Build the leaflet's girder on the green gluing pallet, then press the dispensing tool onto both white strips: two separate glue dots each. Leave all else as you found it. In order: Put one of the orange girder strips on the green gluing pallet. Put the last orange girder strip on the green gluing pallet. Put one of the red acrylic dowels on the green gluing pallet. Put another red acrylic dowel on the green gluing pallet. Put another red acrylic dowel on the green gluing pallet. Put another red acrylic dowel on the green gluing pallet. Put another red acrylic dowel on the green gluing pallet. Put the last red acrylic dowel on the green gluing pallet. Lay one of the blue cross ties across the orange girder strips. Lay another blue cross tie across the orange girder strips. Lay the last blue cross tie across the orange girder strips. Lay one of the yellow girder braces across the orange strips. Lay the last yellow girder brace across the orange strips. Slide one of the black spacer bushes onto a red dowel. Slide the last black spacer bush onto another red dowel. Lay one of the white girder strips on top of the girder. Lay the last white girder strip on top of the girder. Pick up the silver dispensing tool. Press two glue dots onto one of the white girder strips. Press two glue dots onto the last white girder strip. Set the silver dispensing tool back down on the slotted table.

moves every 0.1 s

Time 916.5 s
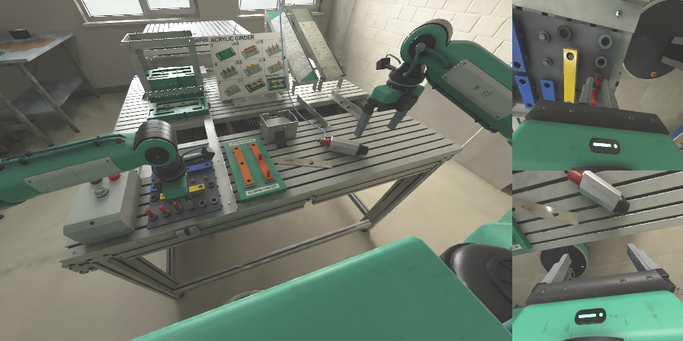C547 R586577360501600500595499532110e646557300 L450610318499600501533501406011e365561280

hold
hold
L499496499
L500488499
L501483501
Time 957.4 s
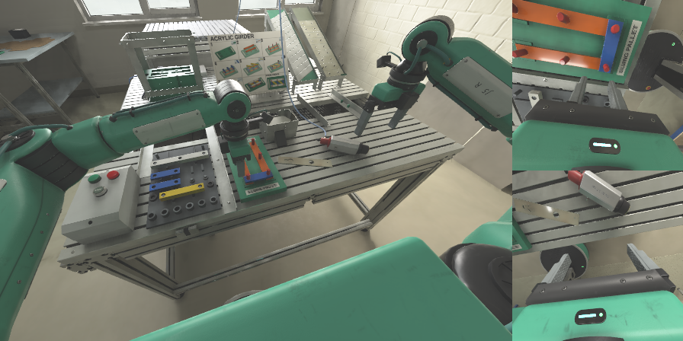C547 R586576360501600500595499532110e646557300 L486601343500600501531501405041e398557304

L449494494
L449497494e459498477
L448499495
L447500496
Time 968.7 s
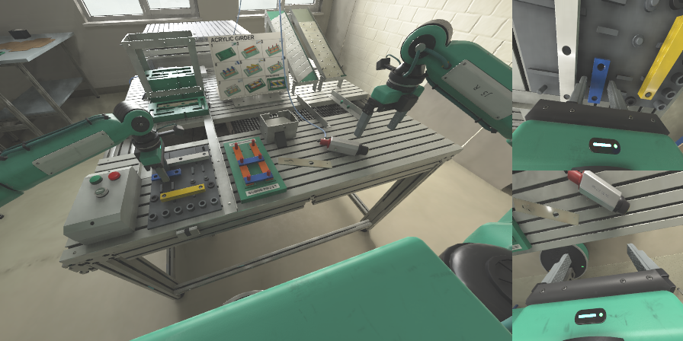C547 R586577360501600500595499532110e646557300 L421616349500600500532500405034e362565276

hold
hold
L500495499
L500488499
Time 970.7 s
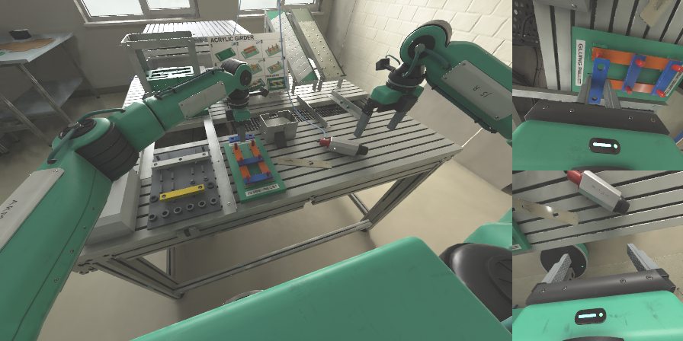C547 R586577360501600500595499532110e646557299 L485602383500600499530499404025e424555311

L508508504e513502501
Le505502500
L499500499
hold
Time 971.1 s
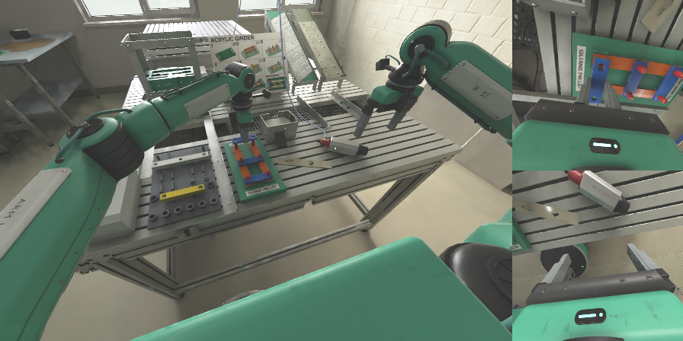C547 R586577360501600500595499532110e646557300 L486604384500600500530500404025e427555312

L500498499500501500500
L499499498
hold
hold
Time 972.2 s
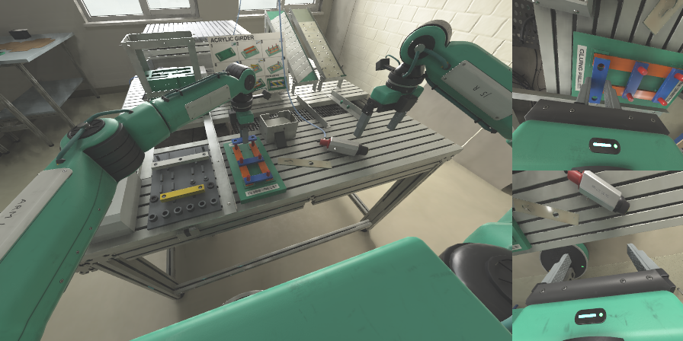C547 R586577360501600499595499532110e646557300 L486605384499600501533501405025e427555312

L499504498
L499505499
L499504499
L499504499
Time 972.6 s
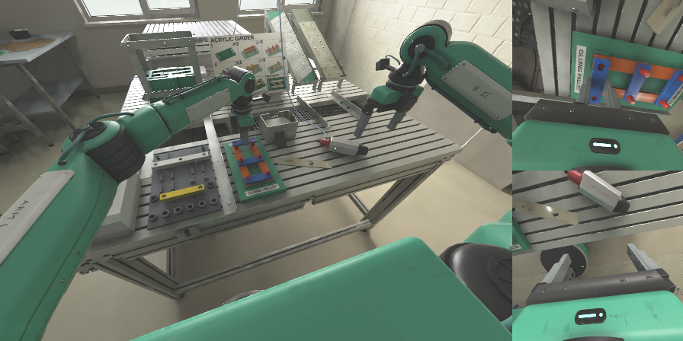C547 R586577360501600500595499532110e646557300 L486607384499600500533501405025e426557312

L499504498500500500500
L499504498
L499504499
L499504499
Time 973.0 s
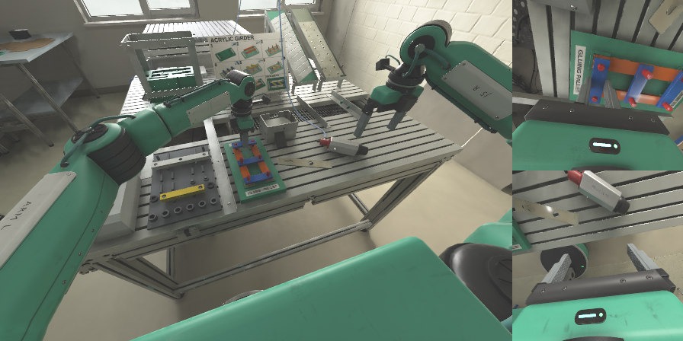C547 R586577360501600500595499532110e646557300 L486609384499600500533501405025e426558312

L500504499
L499504498
L499505498
L499504499
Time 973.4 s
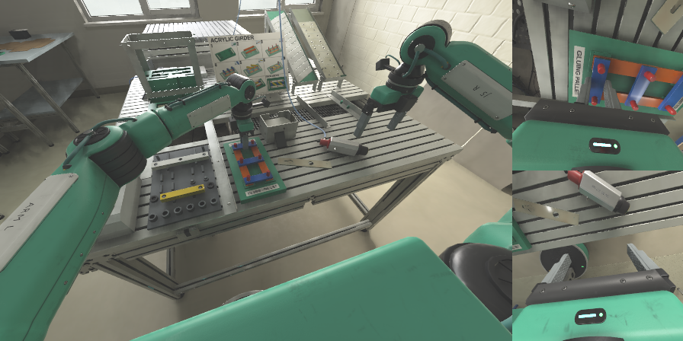C547 R586577360501600500595499532110e646557300 L486612384499600500533501405025e426559312

L499503499
hold
hold
hold
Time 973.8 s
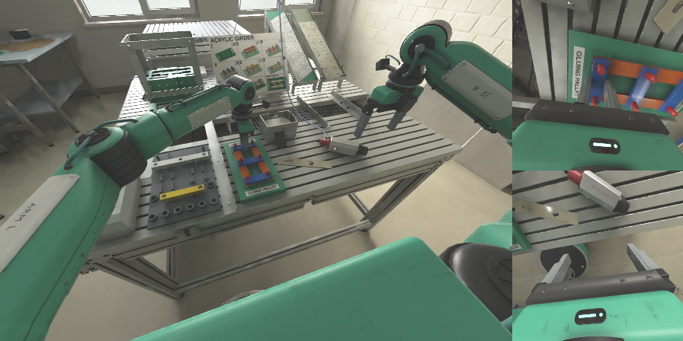C547 R586577360501600500595499532110e646557300 L486612384499600500533501405025e426560312

L499499499500500500512
hold
hold
hold
L500494498
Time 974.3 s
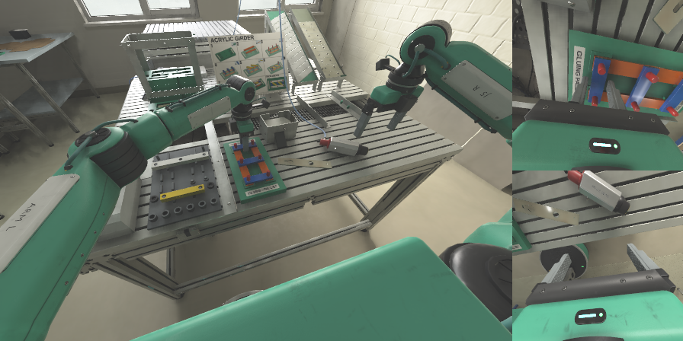C547 R586577360501600500595499532110e646557300 L486613384499600500533500405037e426560312

L499485497
L492476489
L481473477
Re500501501 L471475466e454490491
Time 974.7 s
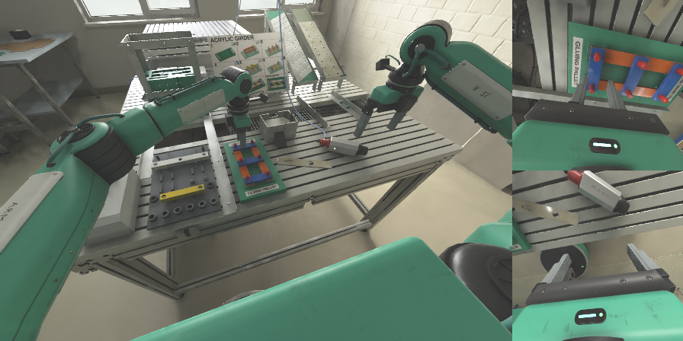C547 R586577360501600499595499532110e646557299 L482604379499600501533501405037e419557310

L465481460e447492486
L464488457
L464493456
L463496455
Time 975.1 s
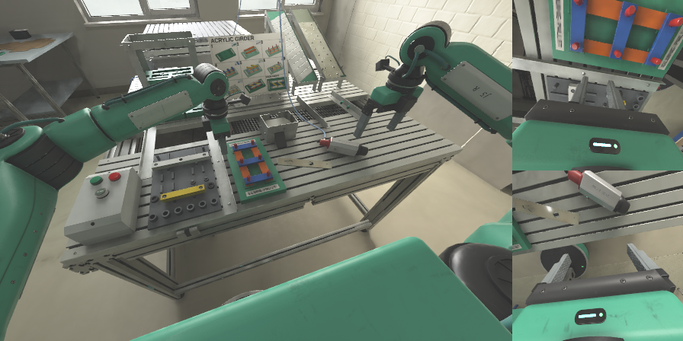C547 R586578360501600500595499532110e646557299 L470599365499600501533501406037e396555303

L463499455
L463502455e454504472
L463505455
L464510457
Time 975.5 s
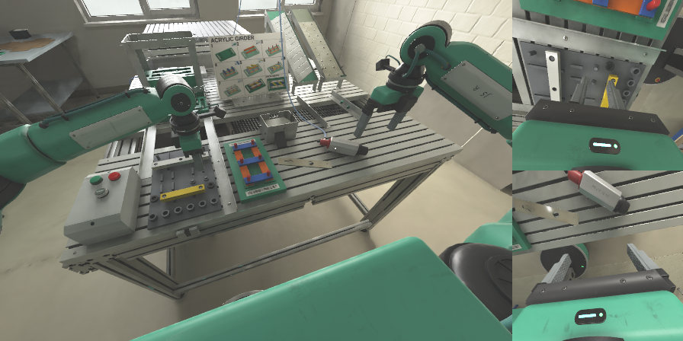C547 R586577360501600499595499532110e646557300 L453599344500600501533501406037e377557290

L466515459
L473519467
L484520480
L493515490
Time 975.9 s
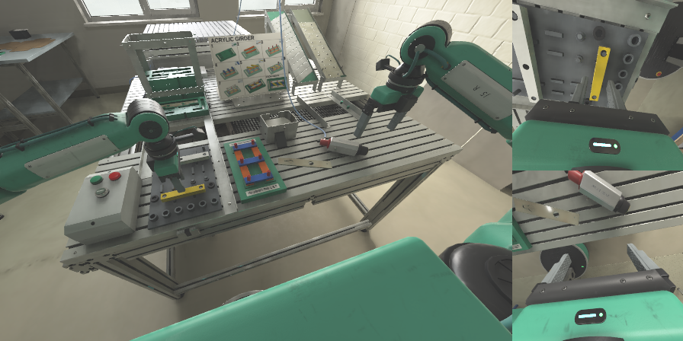C547 R586577360501600500595499532110e647557300 L442607331500600501533501406037e365562279

L497507496
hold
hold
L499499498500500499500
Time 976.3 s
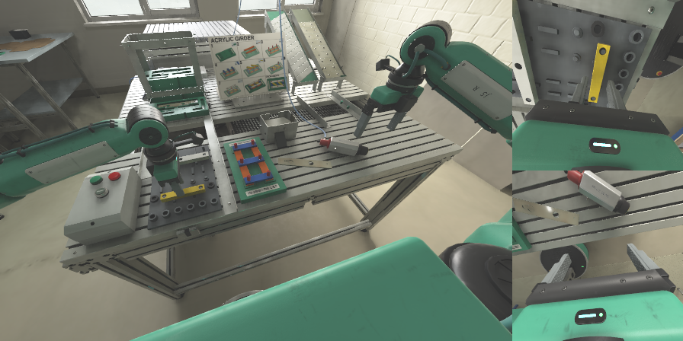C547 R586577360501600499595499532110e646557300 L442609330500600500533500405037e364563278

hold
L500499499
hold
hold
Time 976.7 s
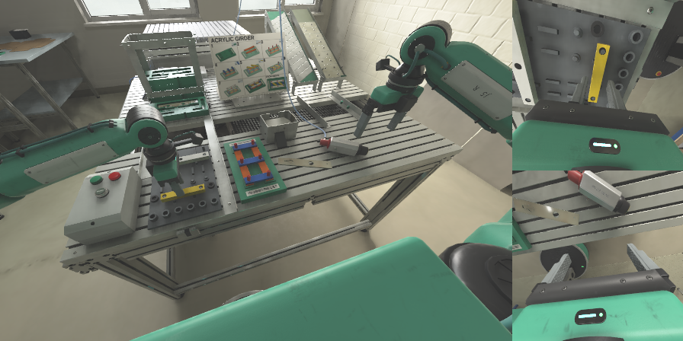C547 R586577360501600500595499532110e646557300 L442609330501600500533500405037e364563278

L500500500
hold
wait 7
L499499498
hold
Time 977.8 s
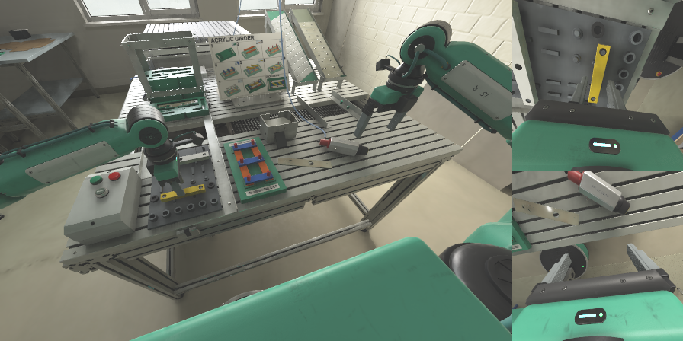C547 R586577360501600500595499532110e646557300 L442609330500600500533500405037e364563278

hold
hold
L499505500500501501500
L499510500
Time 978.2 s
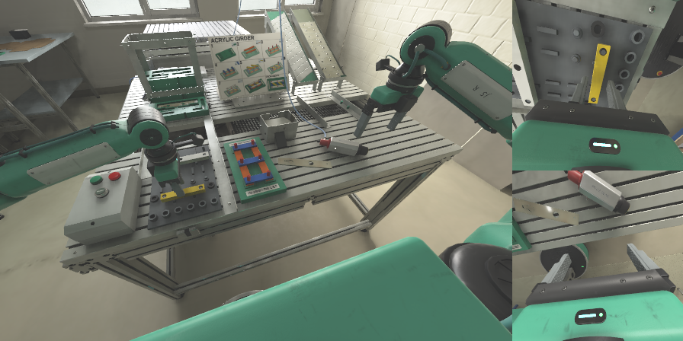C547 R586577360501600500595499532110e646557300 L442610330500600500532500405037e364564278

L500512499501500501500
L499510499
L499505499
hold
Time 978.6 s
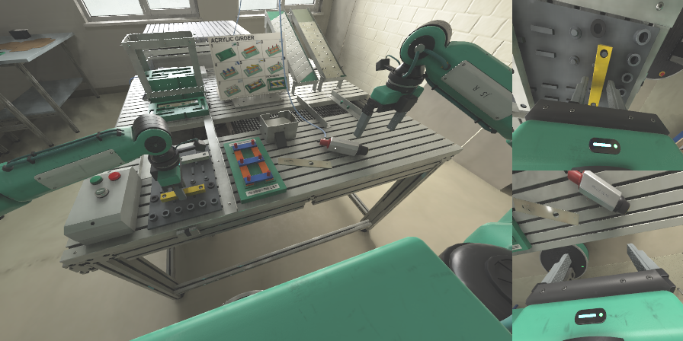C547 R586577360501600500595499532110e646557300 L442614330499600501532501405037e364566278

L500500499
L500500499500500500463
hold
L499499499
hold
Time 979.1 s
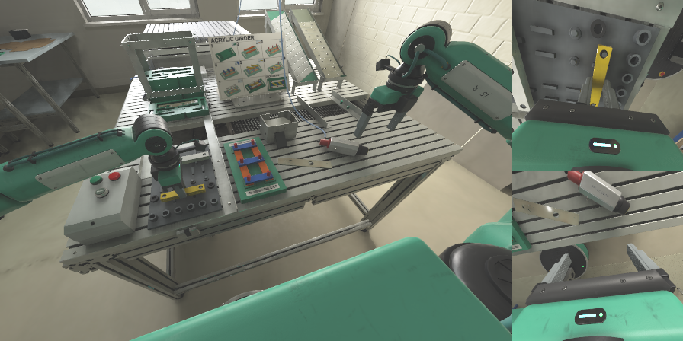C547 R586577360501600500595499532110e646557300 L442614330499600501532501405021e364566278

L499495499
L500488499e501491502
L503483500500498500500
L509480503500494500500
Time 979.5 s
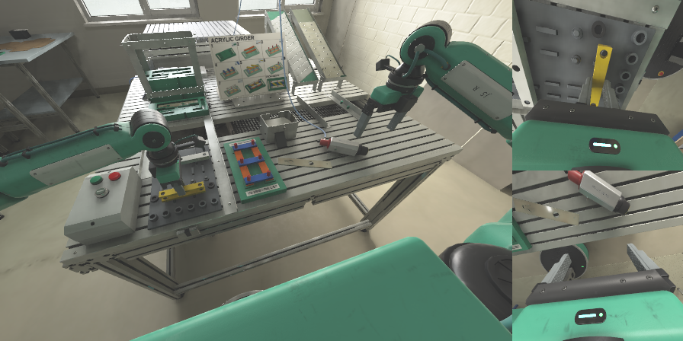C547 R586577360501600500595499532110e646557300 L442610330499600501533501406021e365563279

L519481507500490500500
L530483511500486500500
L537487515500483500500
L539490516500483499500
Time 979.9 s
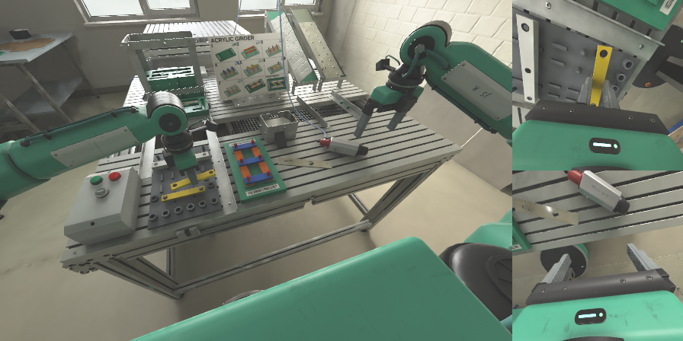C547 R586577360501600500595499532110e646557300 L452604334499600500548501412021e374560289

L539492515500483499500
L539494515500483500500
L540495516500482500500e537493523
L540497516501482499500
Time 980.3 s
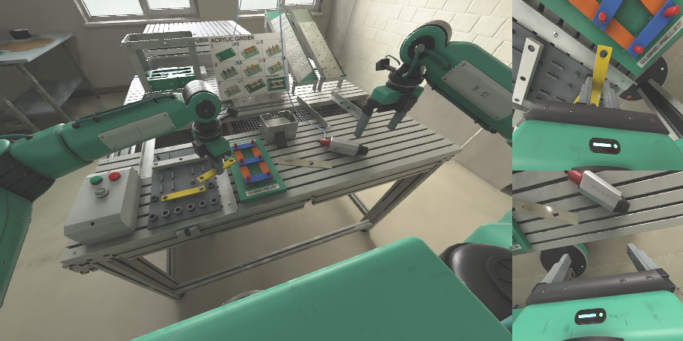C547 R586577360501600500595499532110e646557300 L471601343499600499572500430021e390557299

L540497516501483499500
L540498516500483500500
L538500515500483500500
L535503514501485499500
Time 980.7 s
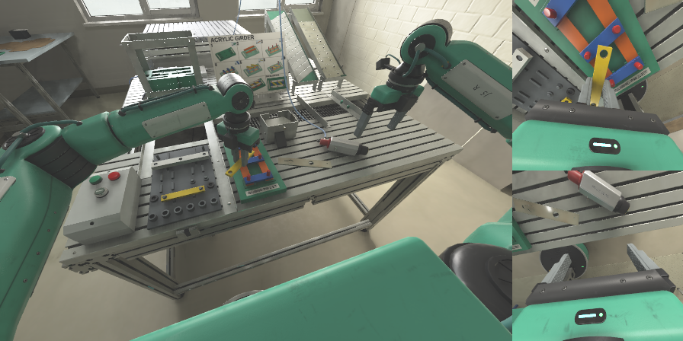C547 R586577360501600500595499532110e646557300 L488600350499600499587501451021e406556307

L527505510501488499500
L516508506501492500500
L506507502501496500500
L501503500
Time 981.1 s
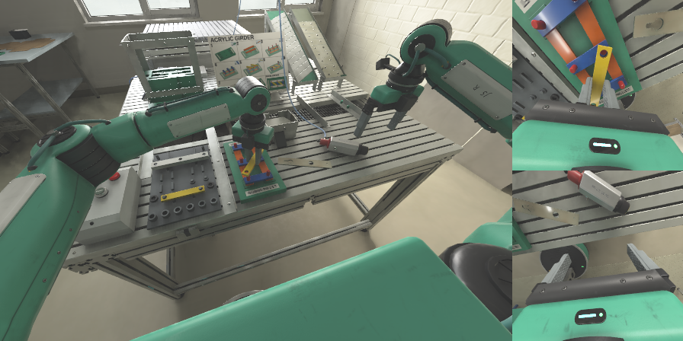C547 R586577360501600500595499532110e646557300 L496603354499600500593501463021e414558309

hold
hold
hold
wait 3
L500500498500498500500
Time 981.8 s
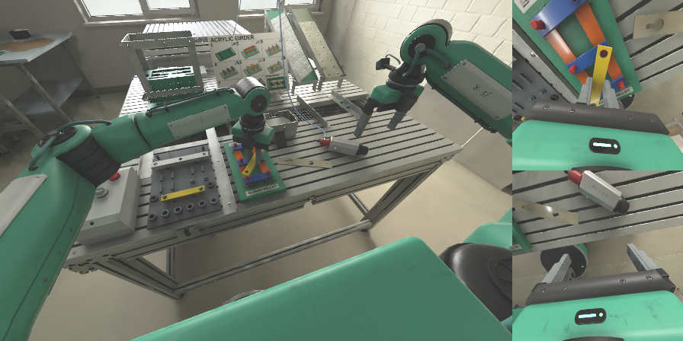C547 R586577360501600500595499532110e646557300 L496603354500600500593501463021e414558310

L501501498500496500500
L501503498500497500500
L500504499
L500504499
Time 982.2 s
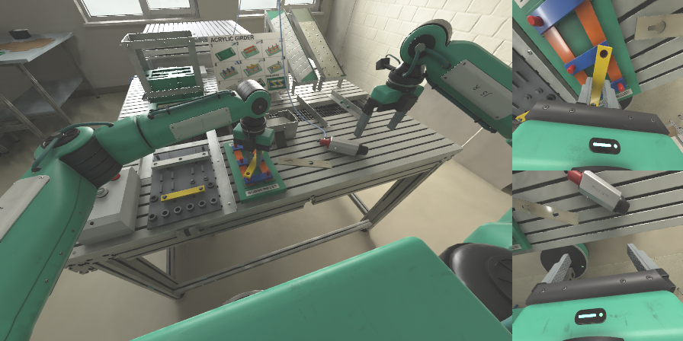C547 R586577360501600500595499532110e646557300 L497605354499600500594501466021e415559310

L500504499
L500504499
L499504499
L499504499
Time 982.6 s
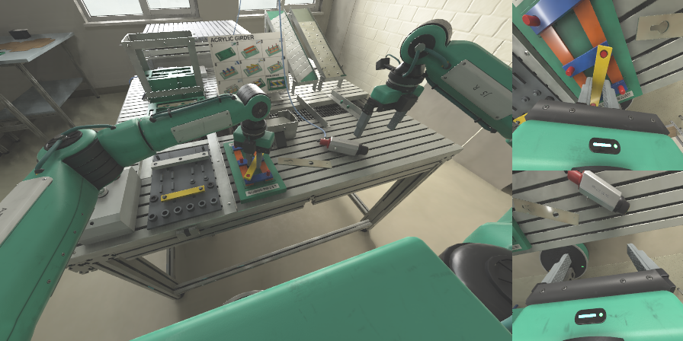C547 R586577360501600500595499532110e646557300 L497608354499600500594501466021e415560310

L499505498
L500505498
L500504499
L500503499
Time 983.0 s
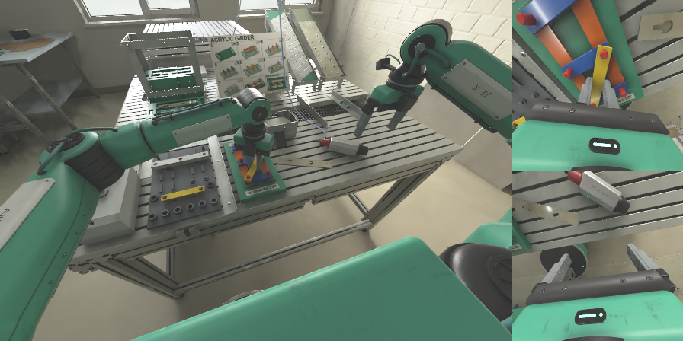C547 R586577360501600500595499532110e646557300 L497610354499600500594501466021e415561309

Le501499500
hold
hold
L499500499
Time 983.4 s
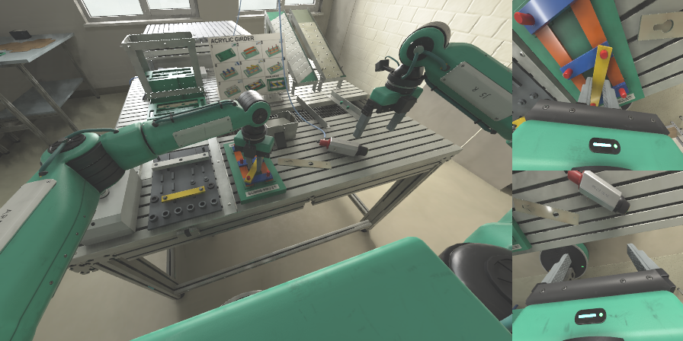C547 R586578360501600500595499532110e646557300 L497611354500600500594501466021e415562309

hold
hold
L499499499500500500512
hold
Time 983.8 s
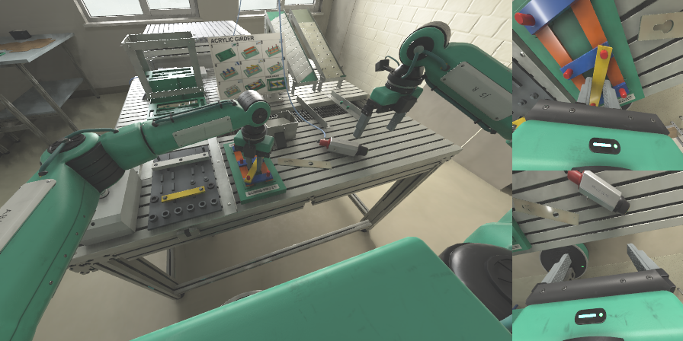C547 R586578360501600500595499532110e646557299 L497611354500600500594501466032e414562309

hold
hold
L500495498
L500488498
L495484497500502500504
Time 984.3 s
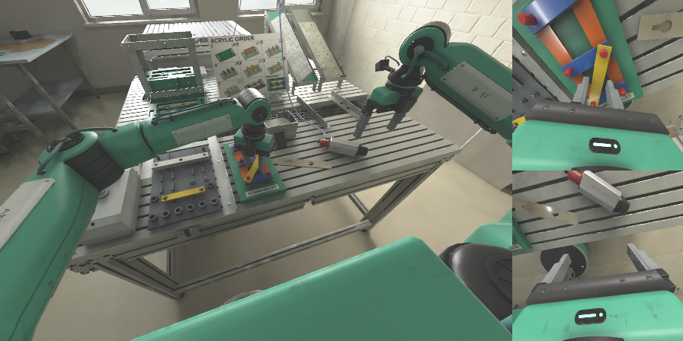C547 R586578360501600500595499532110e646557299 L497609354499600500594501466033e415561309

L488486494500505500500
L479489491500510500500
L469492487500514500500
L462495484500516500500e464497488
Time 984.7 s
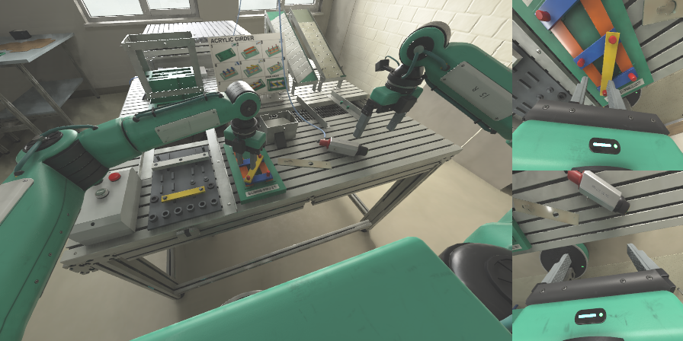C547 R586578360501600499595499532110e646557299 L488604350499600500589501454037e406559307

L460497482500517499500
L460499482500518500500
L459500482500518500500
L460501482499517500500
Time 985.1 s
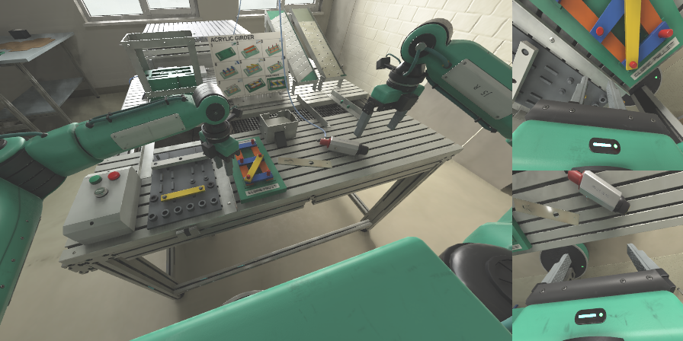C547 R586577360501600500595499532110e646557300 L474603344500600501576501435037e389559299

L460502483499517500500
L460503483500518500500e467500477
L460504482500518500500
L462506483500517500500
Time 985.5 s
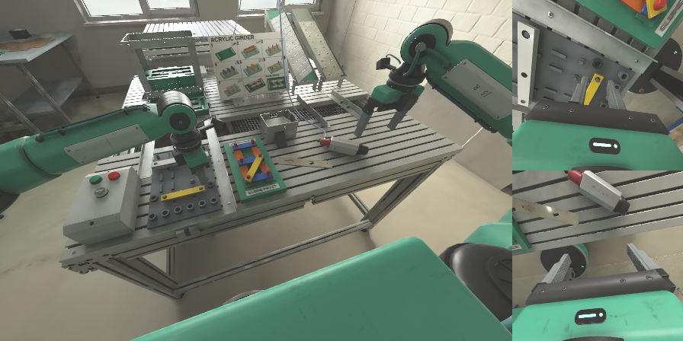C547 R586577360501600499595499532110e646557300 L457604336500600500556500417037e374559288

L464509484500516500500
L470510487500514500500
L480510491500510500500
L490508495500505500500
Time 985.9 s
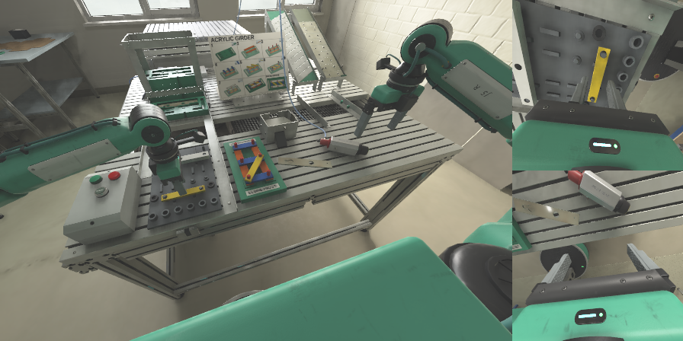C547 R586577360501600500595499532110e646557300 L442609330500600500535500406037e365563279

L497503498500502501500
L499500499
L500499499500500500500
hold
hold
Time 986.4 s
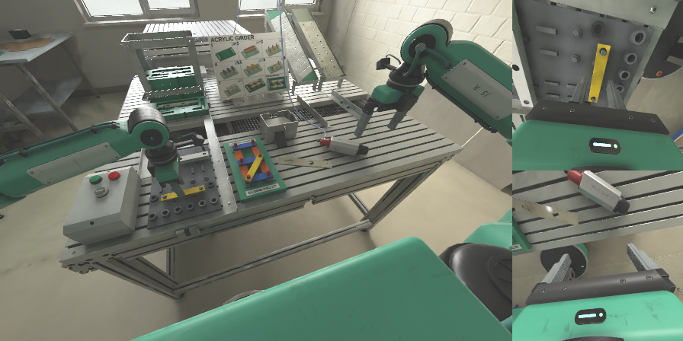C547 R586577360501600500595499532110e646557300 L442610330500600500533500406037e364563278

hold
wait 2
L499505499
L499510499500501501500
L499512499
